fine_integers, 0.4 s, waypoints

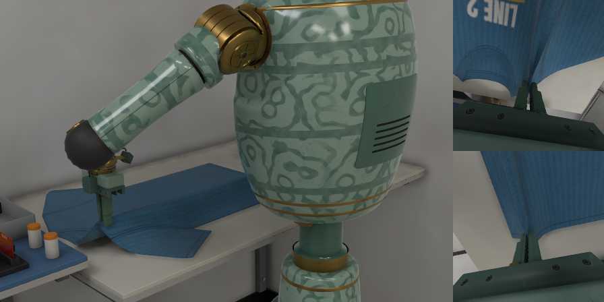R 396 -303 75, 0 0 -100, 100 0 0, 3. L 396 308 75, 0 1 -100, -100 1 0, 7. Base. Camera -793 1041 614, 70 -66 -27, -69 -72 -2
39638,-30327,7535,22238,22168,-48,329,39570,30795,7508,-22094,22227,51,677,0,0,0

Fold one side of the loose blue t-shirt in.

41227,-30398,10628,22223,22155,3,157,41182,30857,10450,-22210,22160,-5,715,-2,-44,0
